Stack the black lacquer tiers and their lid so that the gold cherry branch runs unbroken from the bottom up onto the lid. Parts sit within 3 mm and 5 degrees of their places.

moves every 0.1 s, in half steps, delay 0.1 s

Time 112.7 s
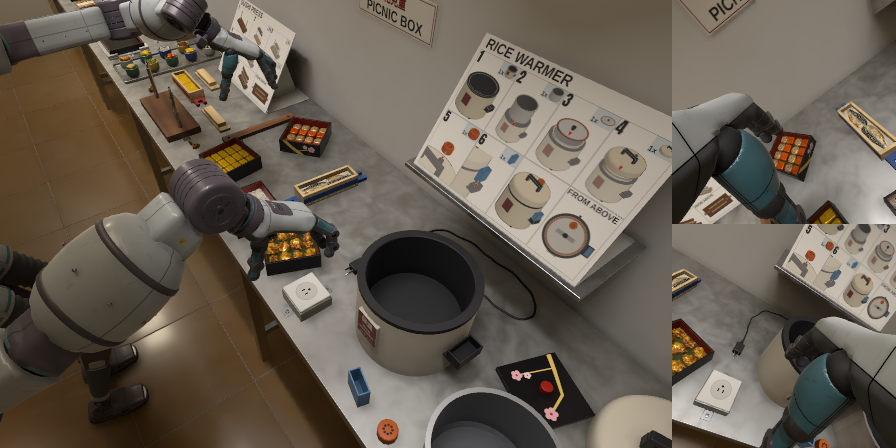C546 R478657383500600500588500548119t521486652i530630654m506630655e370644307 L439653528500600500412500453119t522514652i530370654m506370654e338633595

hold
B500499500
B500496501
B500492503
B501488505
B501484506
B502480507
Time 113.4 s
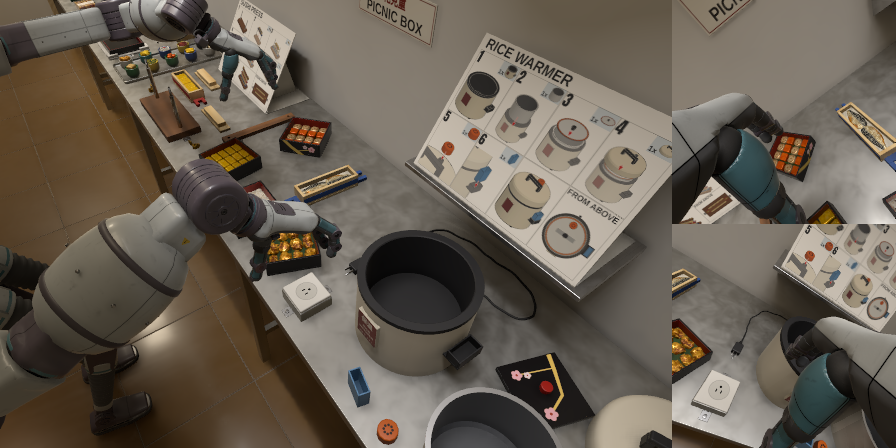C546 R480656382500600500588500548119t521486652i530630654m506630655e373644305 L439653528500600500412500452119t522514652i530370654m506370654e338633593

B502477508
B502474510
B502471511
B502468512
B502465512
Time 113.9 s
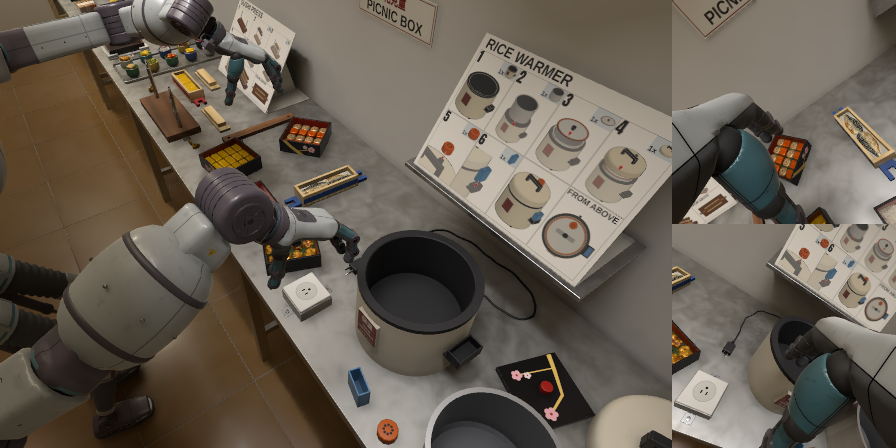C546 R489657378500600500586500551119t521486652i530630654m506630655e384644298 L444653523500600500414500449119t522514652i530370654m506370654e340633585

B502463513
B503462514
B503461515
B503460515
B503459515
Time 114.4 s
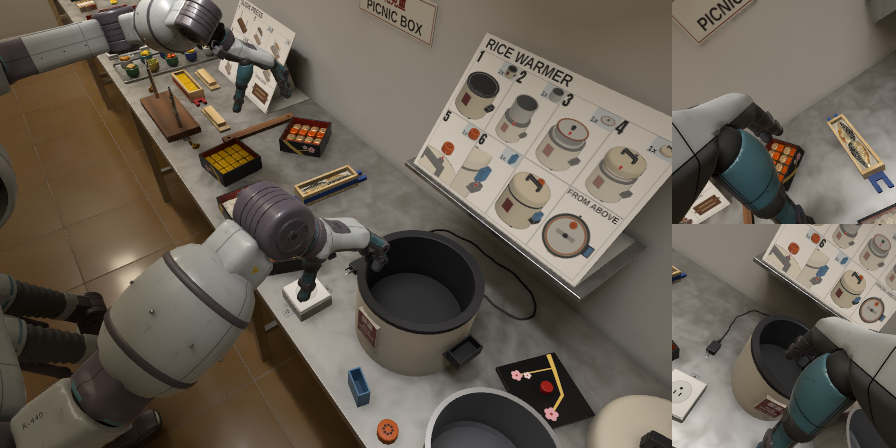C546 R502657373500600500584500555119t521486652i530630654m506630655e401644288 L450653514500600500416500445119t522514652i530370654m506370654e344633572

B503459515
B503459515
B503460515
B503461515
B503462514
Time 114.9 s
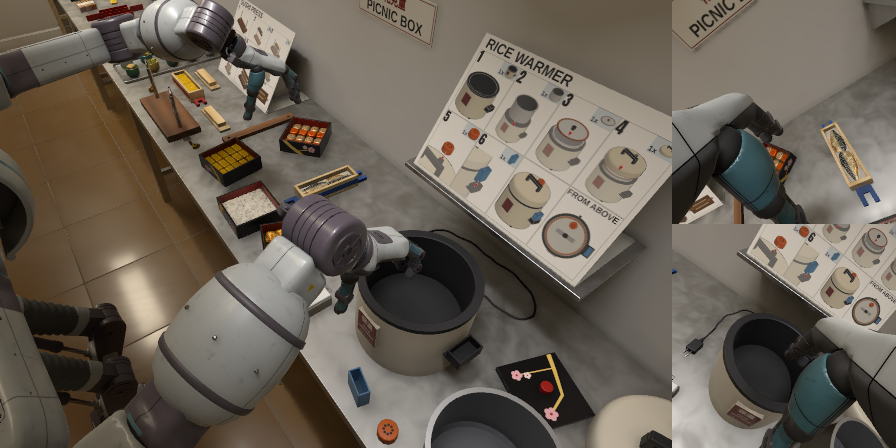C546 R517657367500600500580500559119t521486652i530630654m506630655e421644277 L458653506500600500419500441119t522514652i530370654m506370654e348633558

B502464513
B502467512
B502470511
B502472510
B502475509
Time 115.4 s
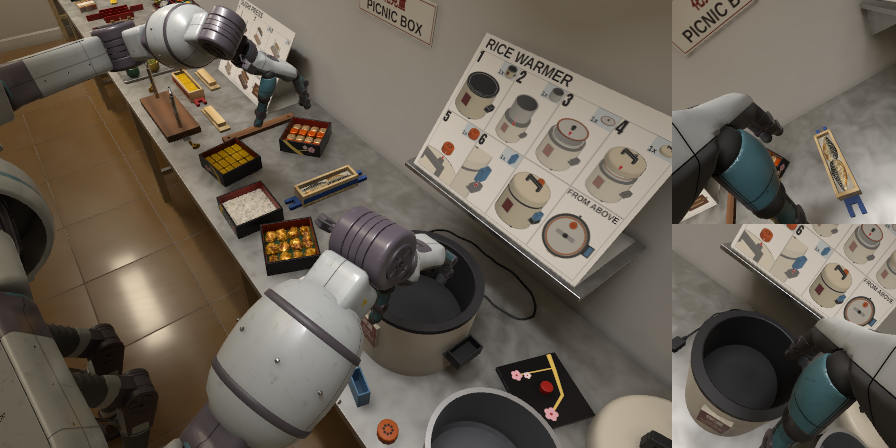C546 R531657364500600500578500563119t521486652i530630654m506630655e439644269 L465653500500600500422500437119t522514652i530370654m506370654e353633547

B502478508
B501482507
B501486505
B500490504
B500494502
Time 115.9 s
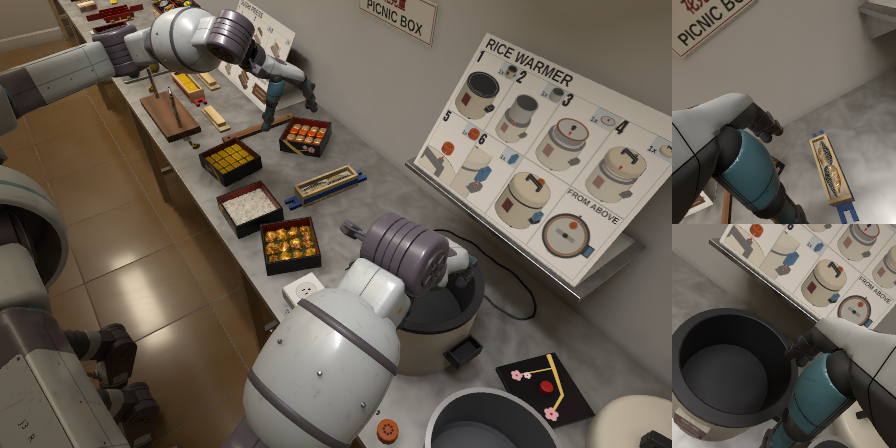C546 R539657362500600500576500565119t521486652i530630654m506630655e449644265 L470653496500600500424500435119t522514652i530370654m506370654e356633540

hold
hold
hold
Li500499500
Lt500506498i500493497m500497498
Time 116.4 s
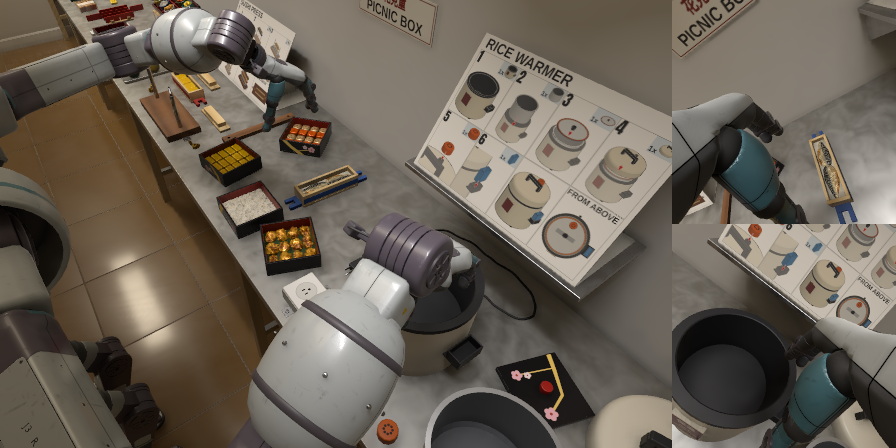C546 R540657362500600500576500565119t521486652i530630654m506630655e451644264 L470653496500600500424500435119t522514652i530370654m506370654e357633539

Lt498515493i500482490m500489493
Lt503525484i500475483m500478485
Lt505524481i500476481m500477483
Lt501514487i500486486m500486488
Lt498507493i500492491m500491491
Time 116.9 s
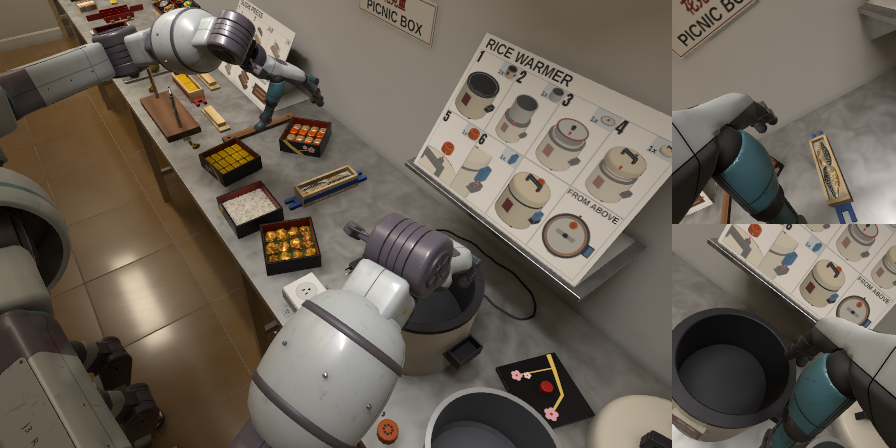C546 R540657362500600500576500565119t521486652i530630654m506630655e451644264 L470653496500600500424500435119t524538637i530348640m506349640e357633539

Lt497502497i500497496m500495495
Lt498501498
L500502496t499497501i500505504m500503503
L498510487t500494504i500506505m500504505
L498522472500504500500i500505505m500504505
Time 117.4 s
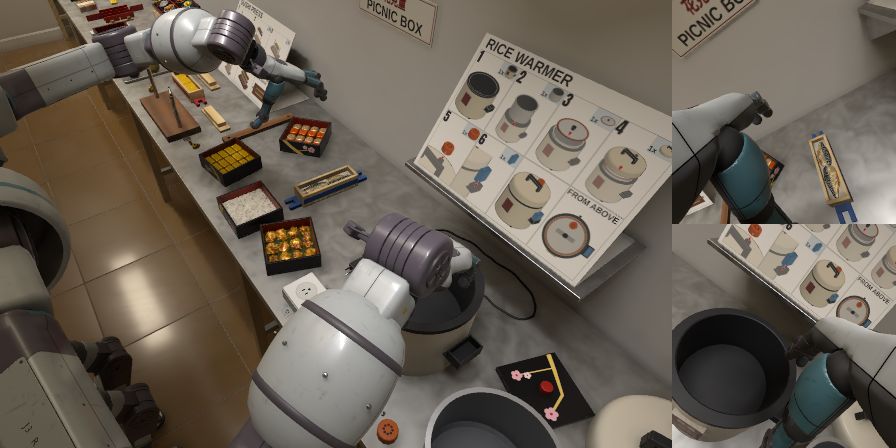C546 R540657362500600500576500565119t521486652i530630654m506630655e451644264 L470653495500600500424500435119t521544631i530341632m506341632e357633539

L499538452500510500500t500497504i500501500m500501500
L499550434500516500500t500494504i500505502m500503500
L496562418500522500500t499500500i500502502m500502502
L497570411500526500500t500499501i500499499m500499500e515536486
L495572407500528500500t500493505i500503502m500502501
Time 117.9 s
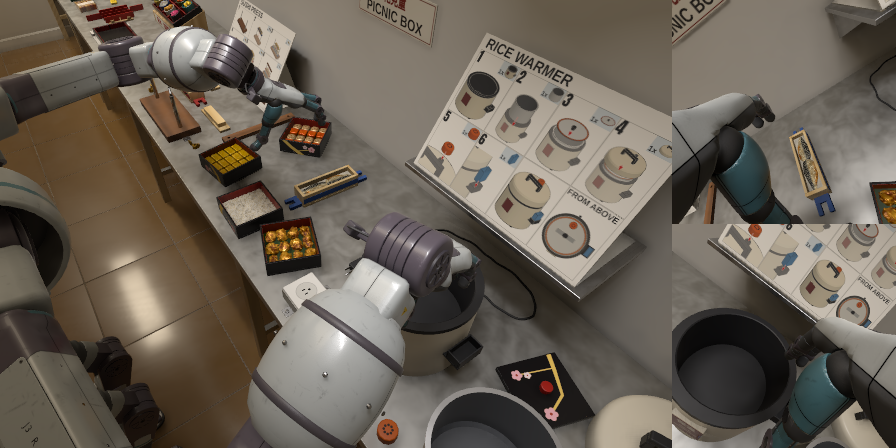C546 R540657362500600500576500565119t521486652i530630654m506630655e451644264 L469664482500600500418500443119t521536636i530349637m506346637e359639536

L495572407500528500500t500500501i500500501m500501501
L496572409498528501500t500497502i500502502m500502502
L495574411498528501500t500493504i500505503m500504502e517542476
L497576415498526501500t500503499i500499500m500500501e516540477
L496574422499524498500t500506497m500499500e514540478
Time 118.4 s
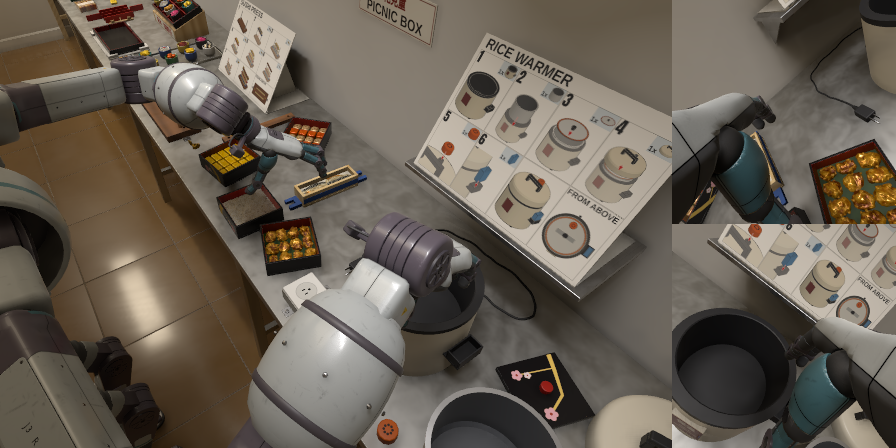C546 R540657362500600500576500565119t521486652i530630654m506630655e451644264 L468682459500600501406500465119t521532640i530351639m506348639e364650531

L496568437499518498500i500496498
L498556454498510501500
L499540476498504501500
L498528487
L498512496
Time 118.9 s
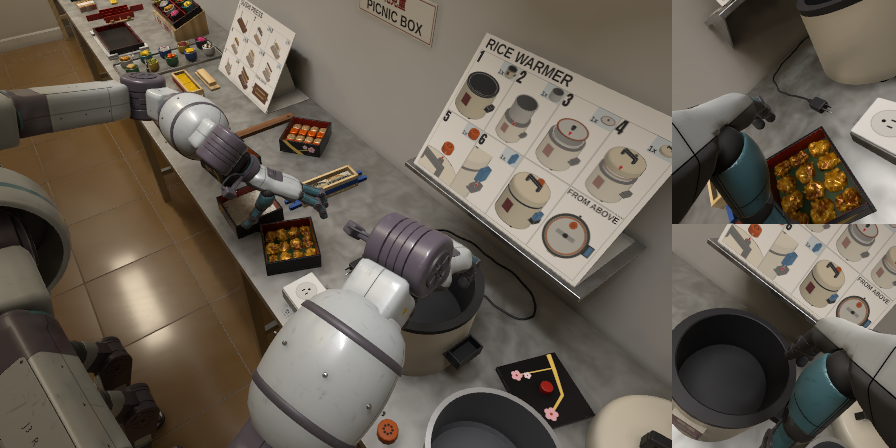C546 R540657362500600500576500565119t521486652i530630654m506630655e451644264 L468698444499600500403499478119t521537637i530347638m506347639e367659526

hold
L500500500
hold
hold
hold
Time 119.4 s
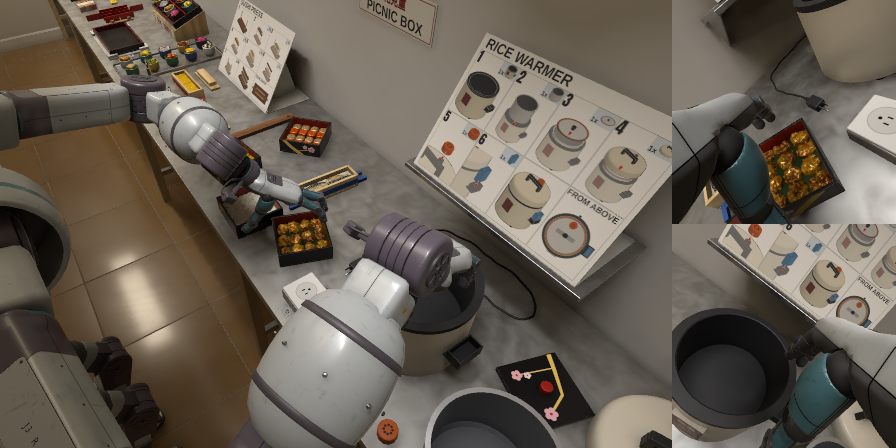C546 R540657362500600500576500565119t521486652i530630654m506630655e451644264 L467700444500600500403500478119t521537637i530347638m506347639e367660526

L505504506
L512508512
L523514520
L531520527e498498501
L535524532
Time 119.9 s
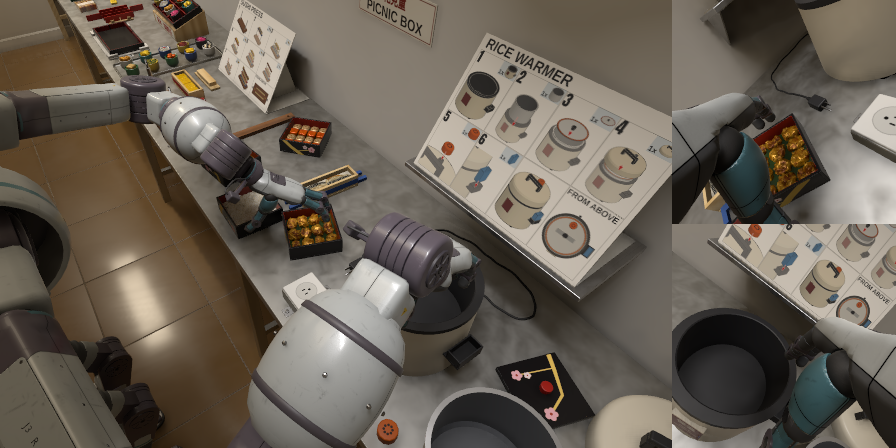C546 R540657362500600500576500565119t521486652i530630654m506630655e451644264 L470701446500600500403500478119t521537637i530347638m506347639e367661526

L534528534
L526534527
L518538518501500497500
L509536509
L504532503
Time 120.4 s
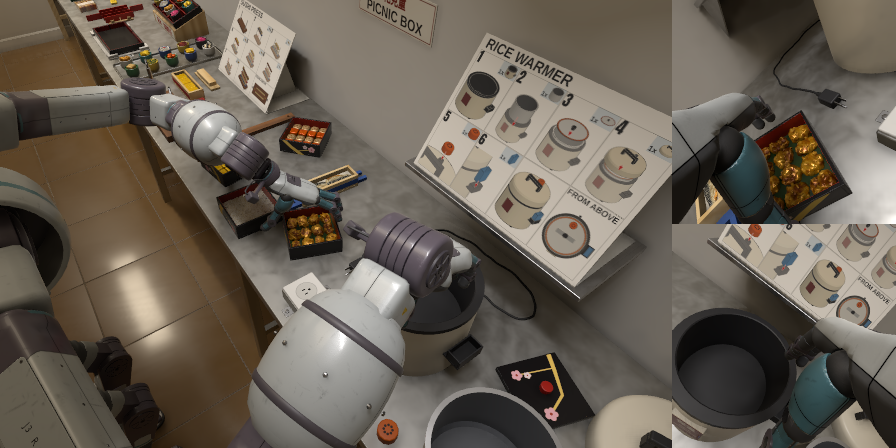C546 R540657362500600500576500565119t521486652i530630654m506630655e451644264 L477709453499600500402499478119t521537637i530347638m506347639e366663525

L500522500e497506499
L500516500
hold
hold
Li500502501m500502501
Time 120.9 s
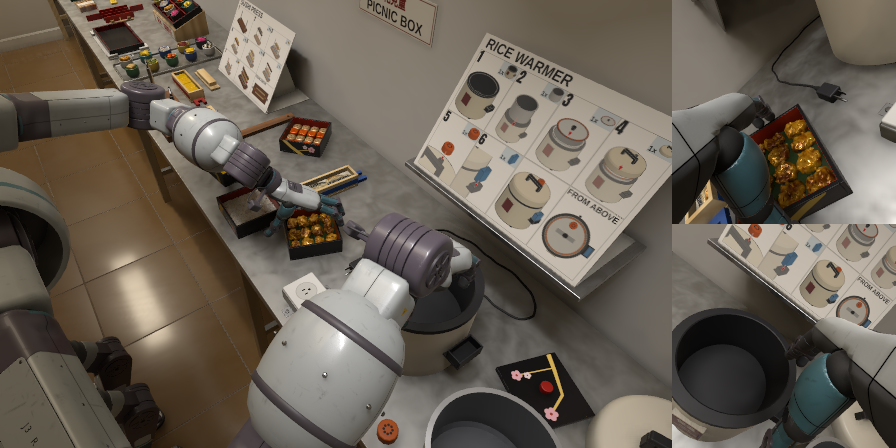C546 R540657362500600500576500565119t521486652i530630654m506630655e451644264 L478714453501600500403501478119t521537637i530346637m506345638e365665525

Li500502501m500502501
Li500502501
hold
hold
Li501502501
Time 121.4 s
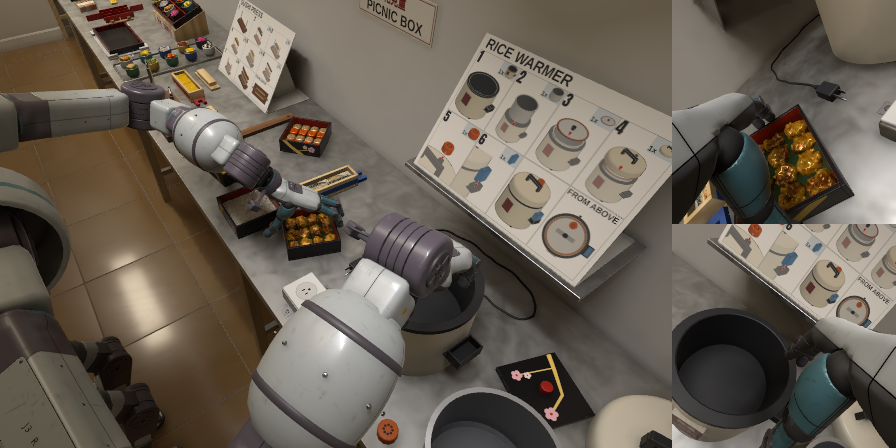C546 R540657362500600500576500565119t521486652i530630654m506630655e451644264 L478714453500600500403500478119t521538637i530348638m506347639e365665525

hold
L500492500m500499500
L500482500
L503464501i499500500
L504458505i499499500
L510478511i500498499
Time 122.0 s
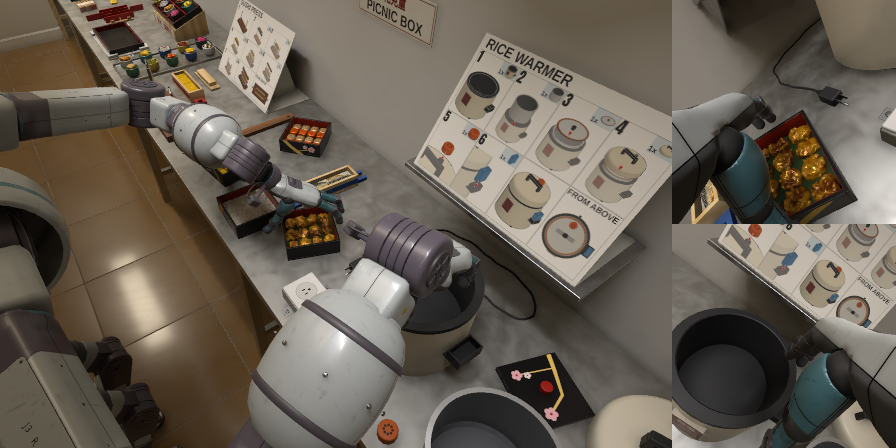C546 R540657362500600500576500565119t521486652i530630654m506630655e451644264 L478709454501600500403501478119t521537637i530349638m506347639e365663525

L512512516
L511532513e497508499
L505534506e497510499
L501526502e496510497
L499518498e496508497
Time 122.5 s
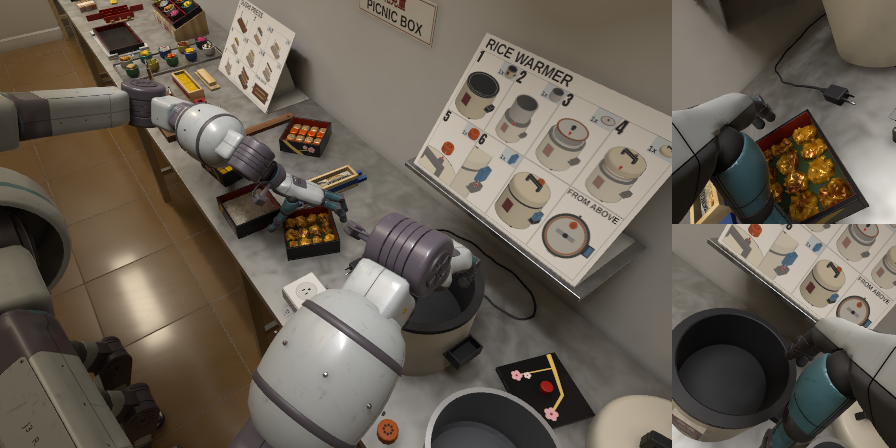C546 R540657362500600500576500565119t521486652i530630654m506630655e451644264 L480713456500600500403500478119t521537637i530347637m506347639e366663525

L499508498
hold
hold
hold
Lt500497503i500503503m500504503
Lt500495504i500505505m500506505
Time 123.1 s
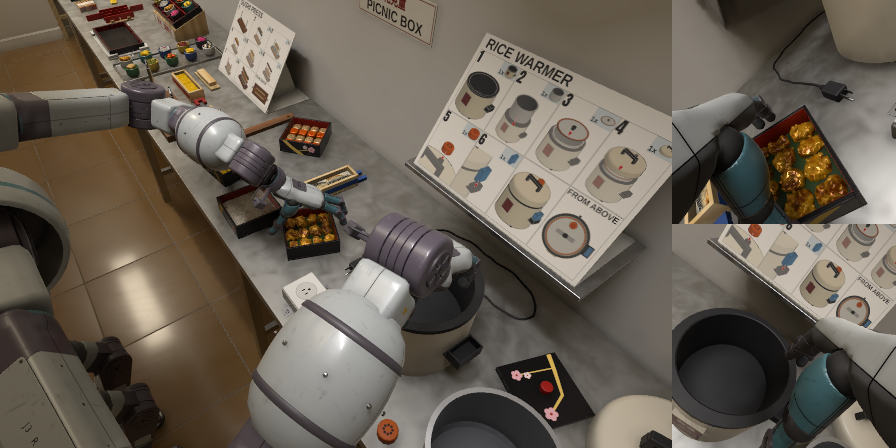C546 R540657362500600500576500565119t521486652i530630654m506630655e451644264 L480715456500600500403500478119t521537637i530347637m506347639e365664525

Lt500495503i500506504m500506504
Li500507505m500506504
Li500506504m500506504
Lm500505504
Lt500505497i500505503m500505503
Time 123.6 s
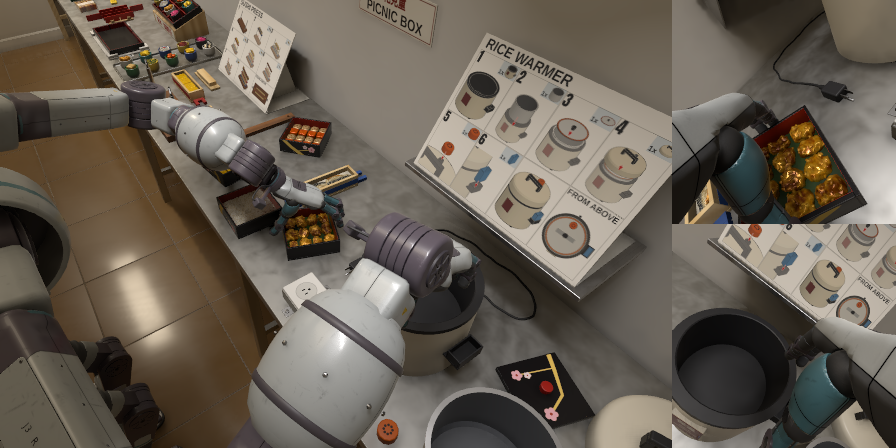C546 R540657362500600500576500565119t521486652i530630654m506630655e451644264 L480714456500600500403500478119t521532641i530357645m506357646e365664525

Li500504503m500505503
Li500504503m500505503
Lt500499501i500501500m500500499
Lt500490506i500507502m500503500
Lt501479511i499514504m500507501
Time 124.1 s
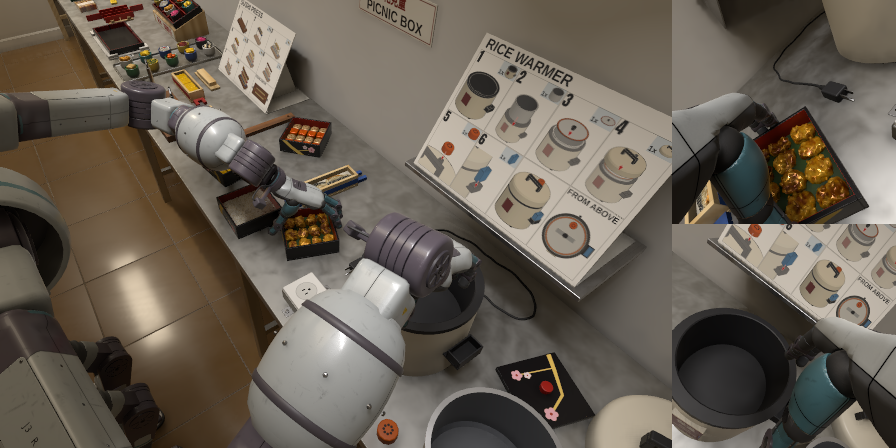C546 R540657362500600500576500565119t521486652i530630654m506630655e451644264 L480714456500600500403500478119t521535640i530361648m506362649e365664525

Lt501470512i499521505m500511502
Lt501475508i499519504m500509501
Lt501470507i500523506m500513503
Lt501469506i500524507m500514504
L500496500t500469506i500525507
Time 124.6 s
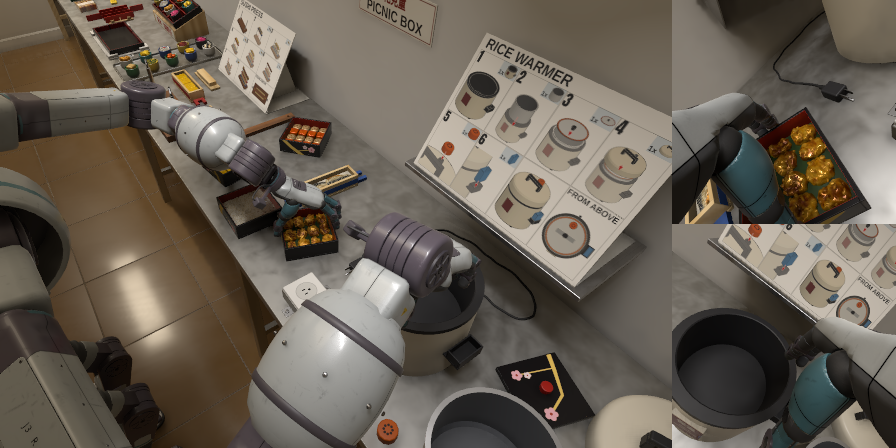C546 R540657362500600500576500565119t521486652i530630654m506630655e451644264 L480714456501600500403501478119t522522647i530367650m506367651e365664525

L501486502m500515503
L501466502
L501438502
L491414504500496500500e509458514
L477402513500490500500t497472504i499529506e501450520
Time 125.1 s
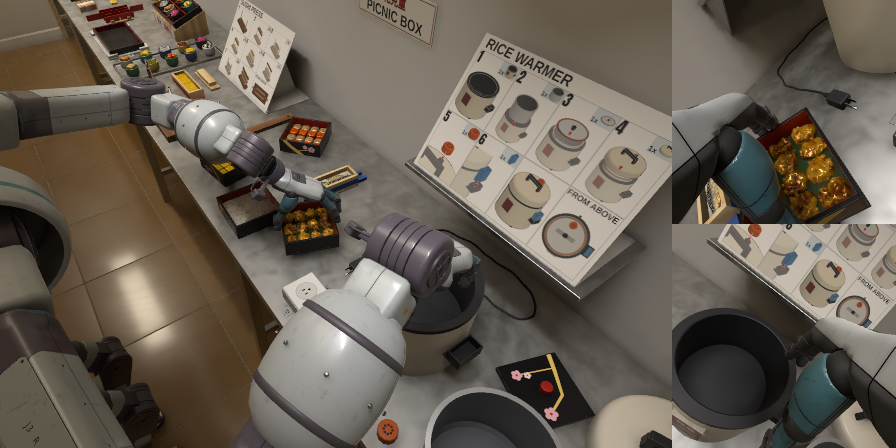C546 R540657362500600500576500565119t521486652i530630654m506630655e451644264 L480706456500600500403501478119t523520648i530364650m506366652e366662526

L458406527500486500500e483454528
L439424543500482500500e462464536
L423450553499482503500e442478541
L413468560499480503500e430486543
L410482561501480502500t496474504i500530507m501517502e420492541
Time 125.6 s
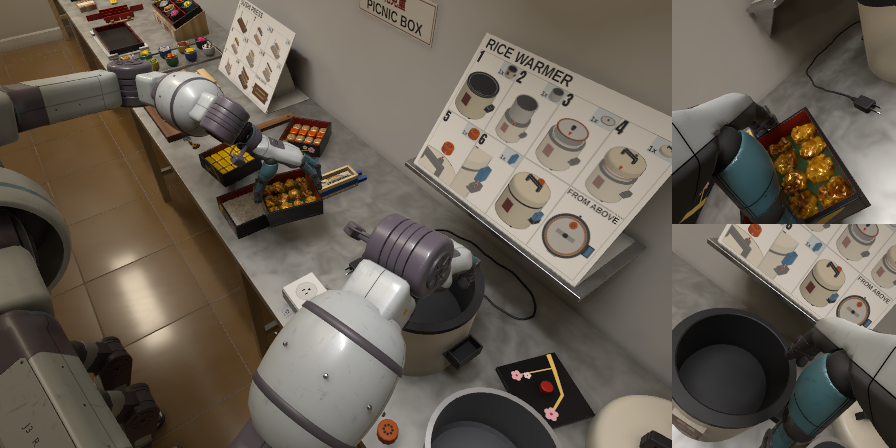C546 R540657362500600500576500565119t521486652i530630654m506630655e451644264 L466688465501600500406501465119t523519648i530364650m506365652e359653534

L408498562501480502500e413498540
L410504561501482502500e411498536
L413514560499482503500e409502533
L423520553501484502500e416506525
L439528540501488502500e430508516
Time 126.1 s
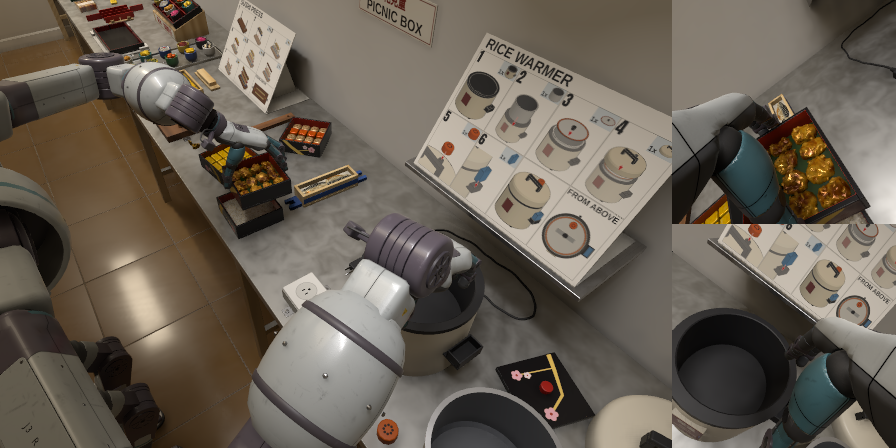C546 R540657362500600500576500565119t521486652i530630654m506630655e451644264 L444688481501600500414501450119t522519649i531364650m507365652e337652543

L459530526e449510509
L479528512i499532507e471508505
L492520506
L498508501
hold
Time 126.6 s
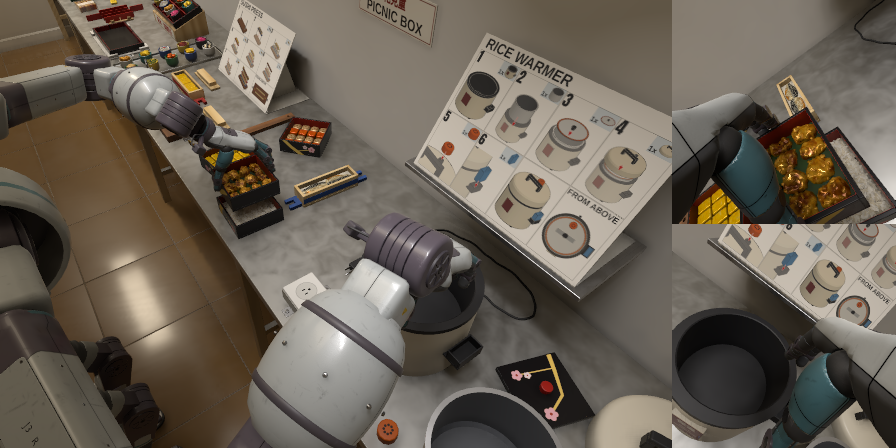C546 R540657362500600500576500565119t521486652i530630654m506630655e451644264 L436695486500600500416500446119t522519649i531363650m507365652e325654545

hold
hold
L502498495t497475504
L504500489
L506502480
L505502473499500498500
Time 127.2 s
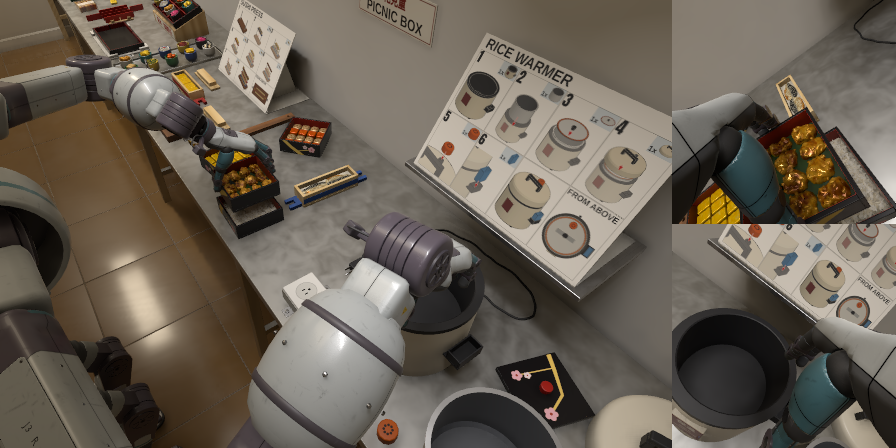C546 R540657362500600500576500565119t521486652i530630654m506630655e451644264 L436695485500600500416500446119t522520649i531364650m507365652e326655545

L505506469
L505512473
L503518483
L501520493
L500518500t497476504i498533507
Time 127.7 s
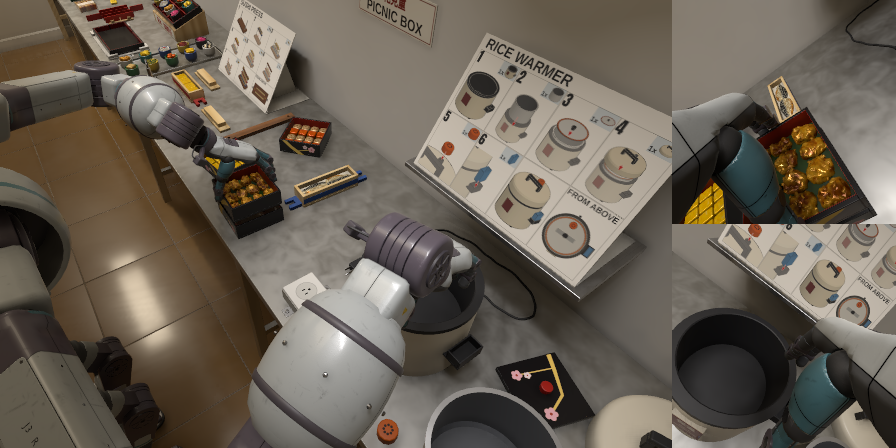C546 R540657362500600500576500565119t521486652i530630654m506630655e451644264 L438699478501600500416501446119t522520649i531364650m507365652e330658543

L498514501
L498510501
L500506500
hold
L500502500500500500500
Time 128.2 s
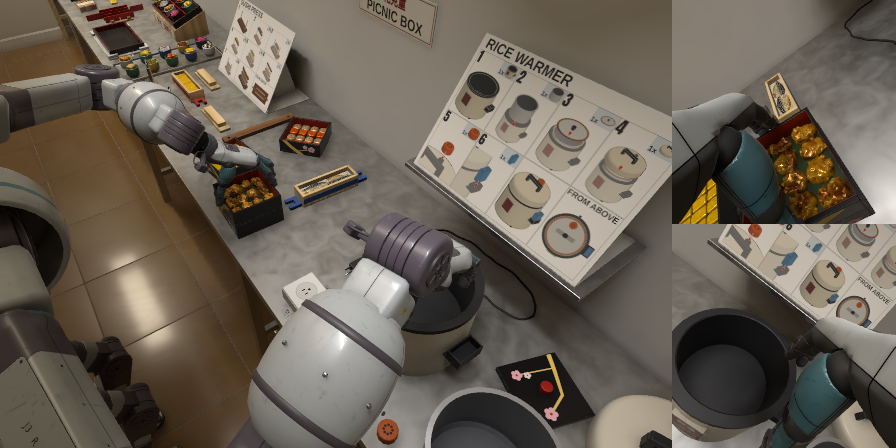C546 R540657362500600500576500565119t521486652i530630654m506630655e451644264 L438702478501600500416501446119t522520649i531364650m507365652e329660542

hold
hold
L500504500t503480504i499525506m500513502
L500502500t498494502i500508503m500504501
Lt499500500i500499500m500499500
Lt498501500
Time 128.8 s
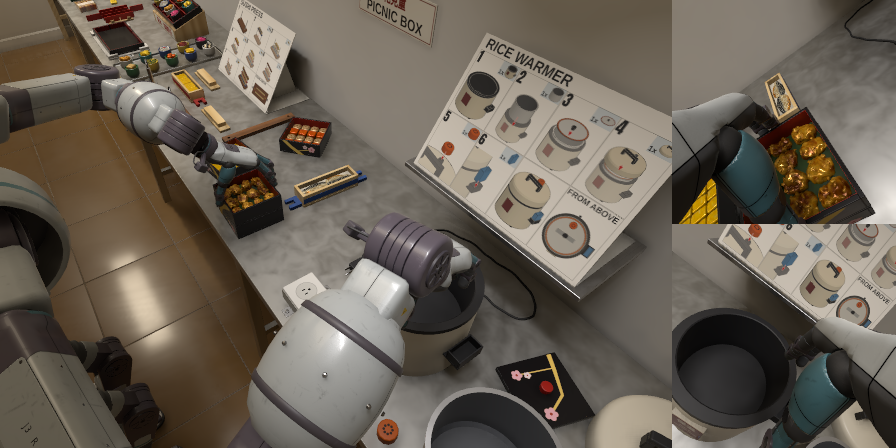C546 R540657362500600500576500565119t521486652i530630654m506630655e451644264 L438702478501600500416501446119t523521648i531363650m507364652e329660542

Lt499500499i500500499m500499499
Lt500500499
Lt500501498i500498498m500497497
Lt500505496i500494495m500492494
Lt504510493i499490493m500490493
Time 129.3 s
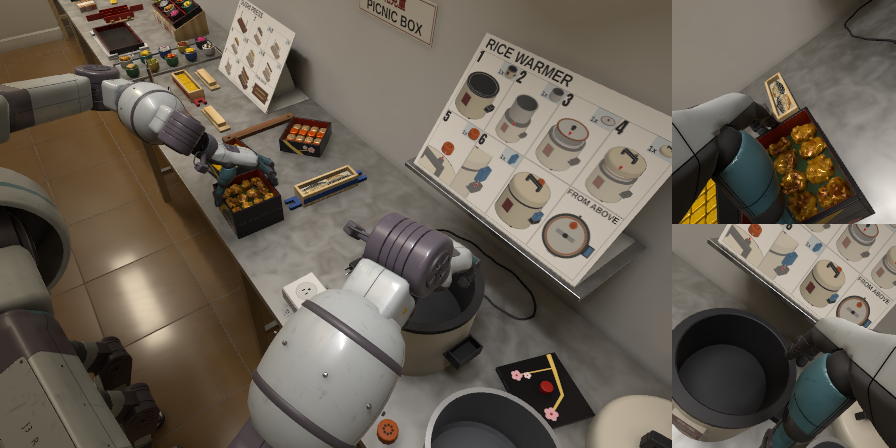C546 R540657362500600500576500565119t521486652i530630654m506630655e451644264 L438702478501600500416501446119t522524646i531360648m506361649e329661542

Lt500511494i499490492m499489492
Lt498509494i499492493m499491493
Li500496496
Lt499502498m500498498
L500494500t500501499i500499500e504490503
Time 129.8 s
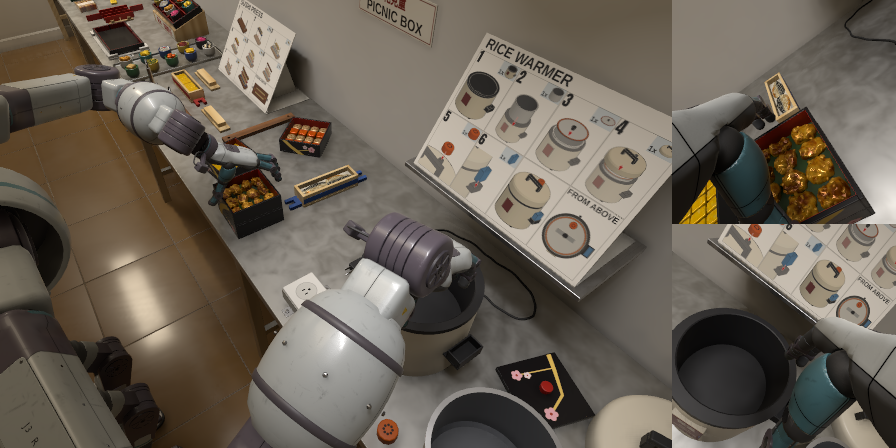C546 R540657362500600500576500565119t521486652i530630654m506630655e451644264 L438702478501600500416501446119t521537638i530348637m506347639e329661542

L500482500e504484505
L498464505e503478505
L493444517e494470510
L482442540500496500500e471464518
L468460571500492500500e437468521
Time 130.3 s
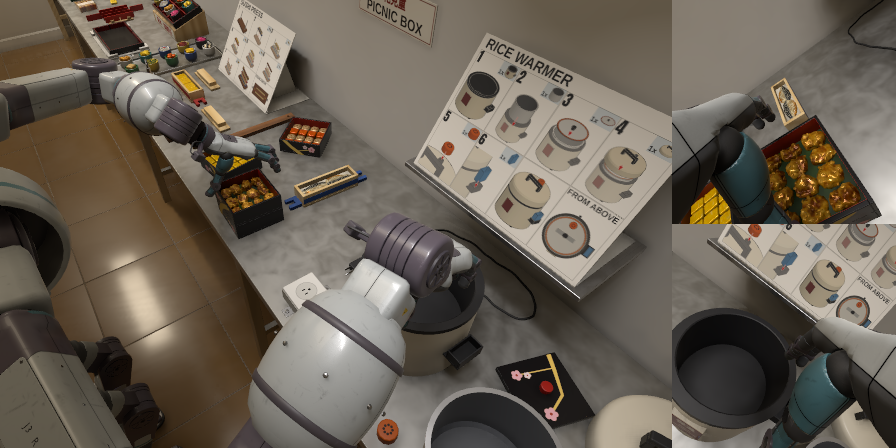C546 R540657362500600500576500565119t521486652i530630654m506630655e451644264 L437694481501600500416501446119t521538637i530347638m506347639e329656544

L457484596500490500500e408474522
L452498608500490500500e398478518
L451506606498488501500e398480514
L453508605499488503500e402482509
L455510604501488502500e409482504
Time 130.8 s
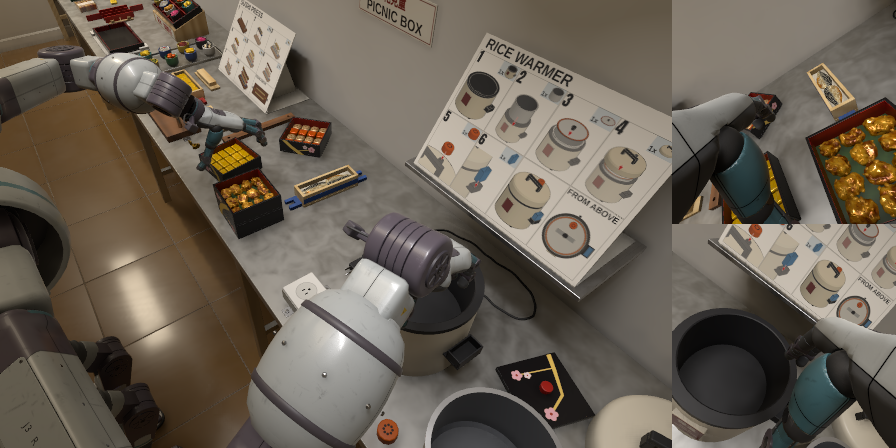C546 R539657362500600500576500565119t521486652i530630654m506630655e451644264 L426691505501600500421500438119t521538637i530347638m506347639e308650549

L456520601501488502500e413486500
L458522593500490500500e425486496
L466526576500492500500
L475528554
L488524530502498499500
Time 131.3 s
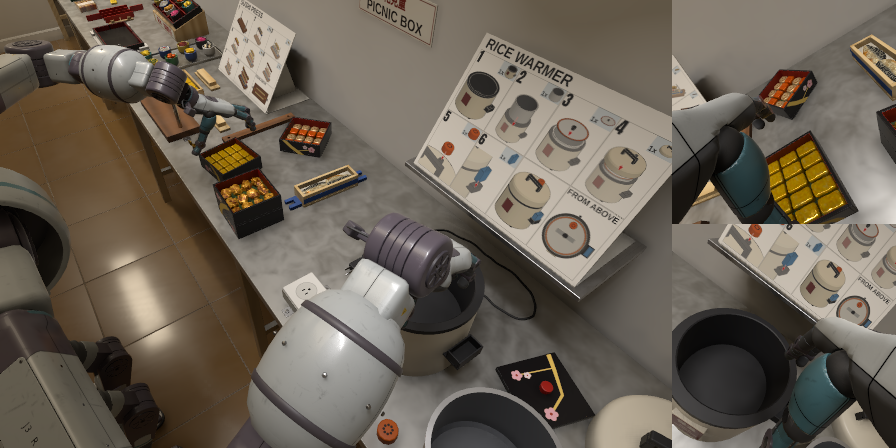C546 R539657362500600500576500565119t521486652i530630654m506630655e451644264 L415697528500600500427499432119t521538637i530347638m506347639e287646548

L495520513
hold
hold
hold
L500508500
L500518500
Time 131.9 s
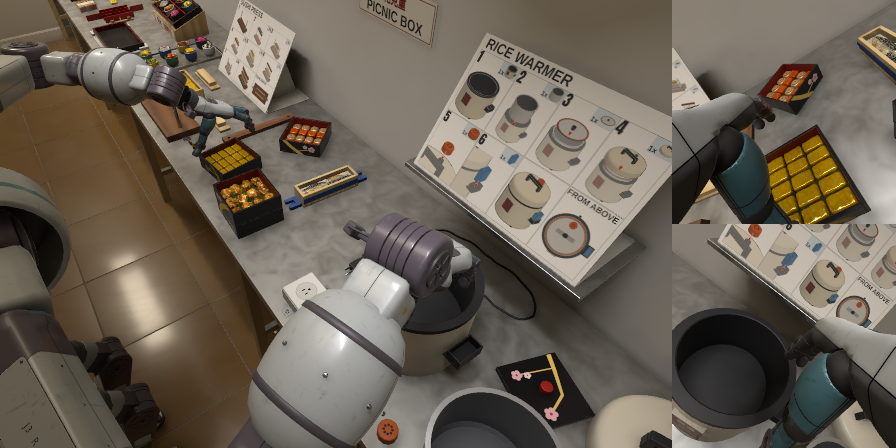C546 R540657362500600500576500565119t521486652i530630654m506630655e451644264 L414700531500600500427500432119t521538637i530347638m506347639e284647548

L498530501
L498540501
L498544501
L500542500e499510498
L500536500
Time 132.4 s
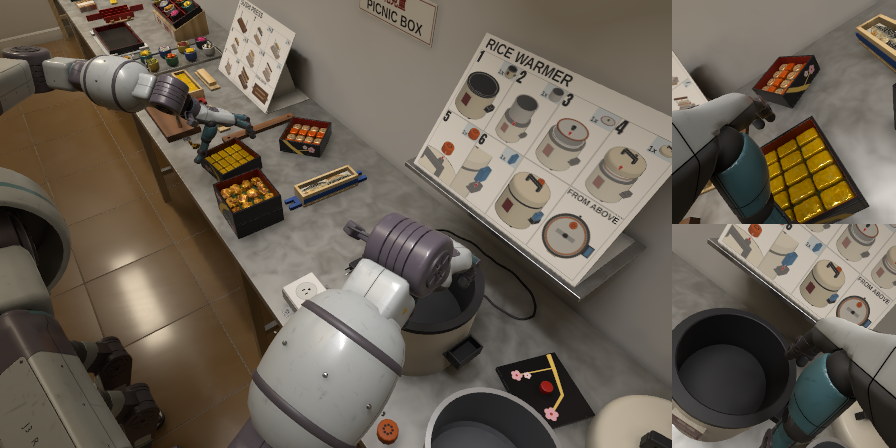C546 R540657362500600500576500565119t521486652i530630654m506630655e451644264 L414707531500600500427500432119t521538637i530347638m506347639e283650547

L500528500
L500520500
L500512500
L500506500
hold
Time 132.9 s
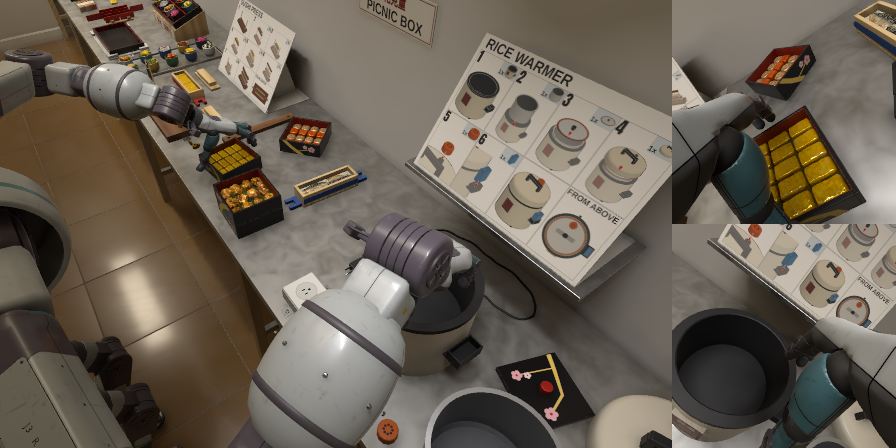C546 R540657362500600500576500565119t521486652i530630654m506630655e451644264 L414714531500600500427500432119t521538637i530347638m506347639e283652547

hold
hold
Lt500496503i500504503m500503503
Lt500494504i500506504m500505504
Li500505504m500505504
Li500504504m500505504
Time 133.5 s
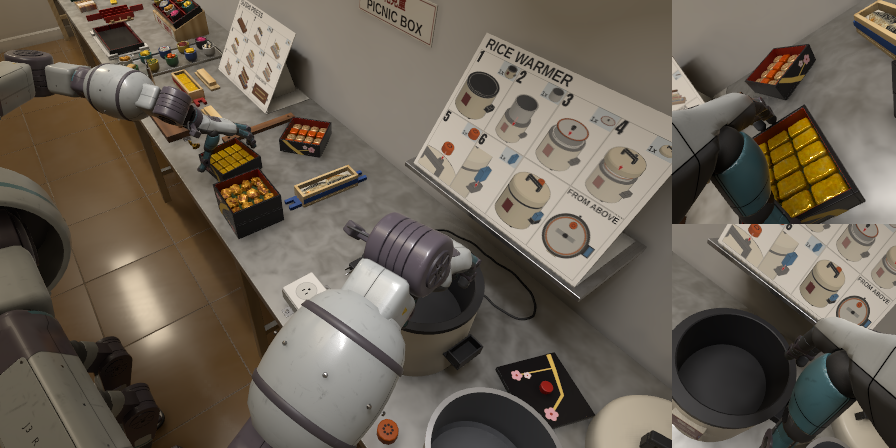C546 R540657362500600500576500565119t521486652i530630654m506630655e451644264 L414714531500600500427500432119t521533640i530352641m506351642e283652546

Li500504504m500505504
Li500505504m500505504
Lt500505497i500507504m500505503
Li500502501m500505504
Lt500499500i500504501m500501500
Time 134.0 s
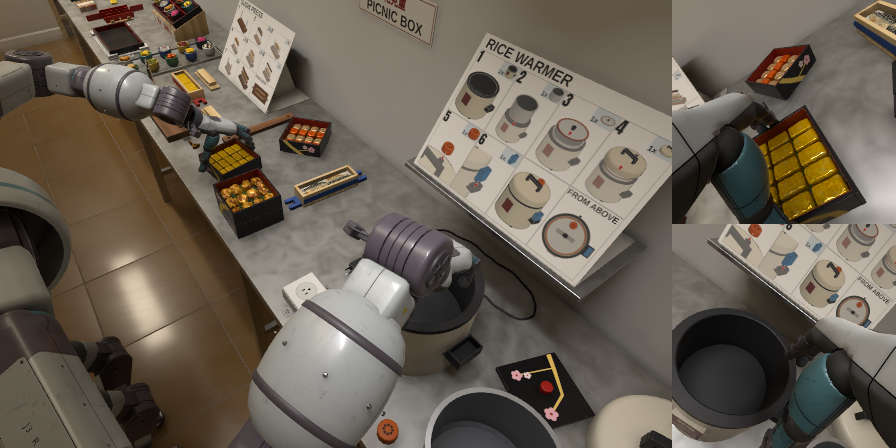C546 R540657362500600500576500565119t521486652i530630654m506630655e451644264 L414714531500600500427500432119t521534640i530358646m506358648e283652546

Lt500487507i500510503m500503500
Lt500476511i500518506m500508500
Lt501469511i499523507m500511502
Lt501474507
Lt502471506i499523506m500510503
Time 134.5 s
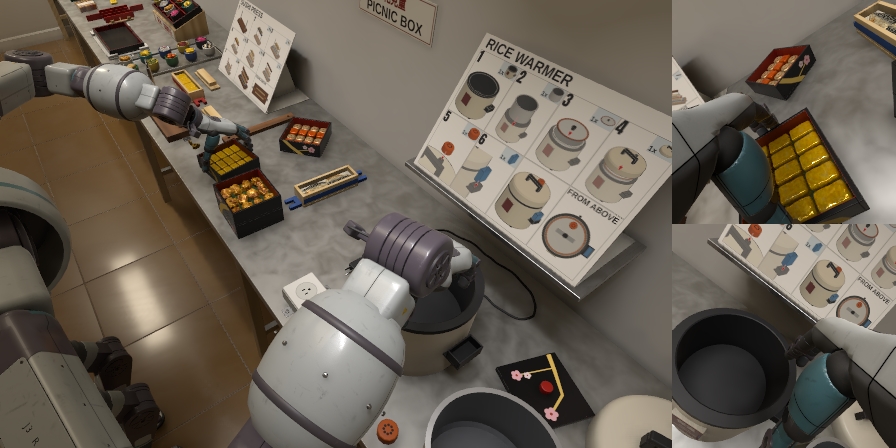C546 R540657362500600500576500565119t521486652i530630654m506630655e451644264 L414714531500600501427501432119t521521647i530365649m506365649e283652546

L500494500t501471506i500524507m500511504
L502480499t500470506i500526507m500512504
L502456499m500513503
L504424498
L508402485500504500500e513464509
